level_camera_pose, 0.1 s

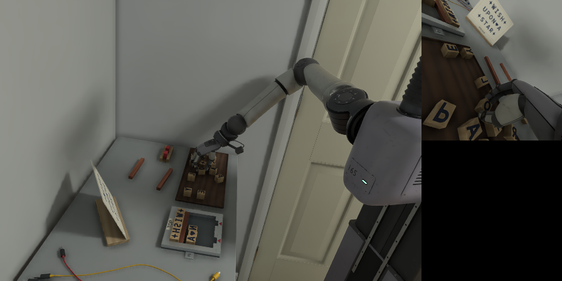R 61 669 1009, -5 100 -1, -97 -6 -23, 22, tips 12 22 105, 20 58 105, 6 56 106, -8 34 55. Base. Camera 1495, 7 48 88, 99 -14 0
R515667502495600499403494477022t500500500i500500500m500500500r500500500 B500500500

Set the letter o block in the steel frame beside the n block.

R515667502495600499403494477006t501509497i499496499m499496498r500500497
